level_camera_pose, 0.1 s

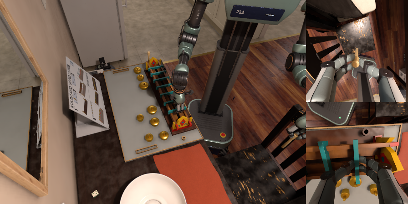R 140 942 718, 2 100 -6, 30 -6 -95, 5, tips 0 -12 145, 12 10 146, -12 10 146. L 655 833 480, 0 100 0, -100 0 4, 6, tips 0 12 145, 12 -12 146, -12 -11 146. Base. Camera 1800, 0 77 63, 100 0 0
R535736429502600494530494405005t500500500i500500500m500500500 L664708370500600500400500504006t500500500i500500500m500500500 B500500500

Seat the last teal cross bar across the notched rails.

R535736429502600494530494405000t500514494i500489496m500489495 L664708370500600500400500504000t500487494i500512495m500512495
